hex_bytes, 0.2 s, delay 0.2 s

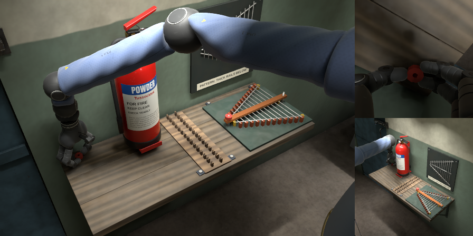R -393 907 882, -5 100 8, -56 4 -82, 18, tips 0 -21 157, 15 19 159, -15 18 160. Base. Camera 925, -1 63 77, 100 2 0

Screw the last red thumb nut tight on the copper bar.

9F27B974C8887ED747FB2800800800800800800800800800800800800
